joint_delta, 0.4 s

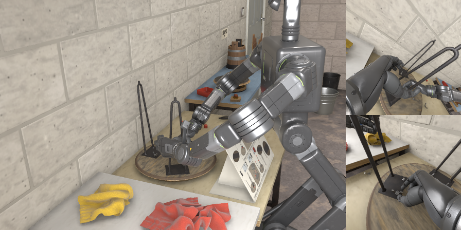R joints 38 38 -76 102 21 -36 81, 421 -27 54, -7 53 -85, 99 13 1, 8, tips 15 30 124, 15 63 126, 6 43 73, -10 40 66, -22 39 59. L joints 81 54 -121 96 47 29 108, 452 105 218, -19 -95 -23, -98 19 4, 80, tips 15 1 124, 21 -94 125, 4 -94 126, -13 -95 122, -27 -95 107. Torso joints 332. Base. Camera 381 1360 818, 5 -93 -37, -100 -4 -4

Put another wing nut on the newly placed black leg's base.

R583587470616588463449500t500500500i500501500m500500501r500500500l500500500 L502501500502500498501499t500500500i500501500m500500500r500500500l500500500 T499 B500500500
